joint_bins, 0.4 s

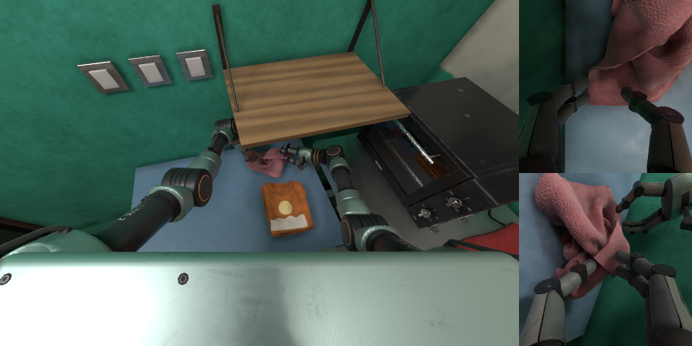R joints 21 7 58 68 -64 -87, 614 -118 67, 41 76 -50, 23 44 87, 24, tips 0 -21 145, 12 20 147, -12 20 147. L joints 44 -11 33 9 -65 17, 648 54 32, 17 -30 -94, -97 -24 -10, 41, tips 0 29 145, 12 -29 147, -12 -28 147. Torso joints 811. Base. Head 0 60. Camera 121 -1 755, 50 0 -87, 0 -100 0

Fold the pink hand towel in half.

130 125 128 124 128 131 50 128 128 128 128 128 128 128 128 128 128 128 128 128 128 128 83 128 128 128 128 128 128 128 128 128 128 128 128 128 128 128
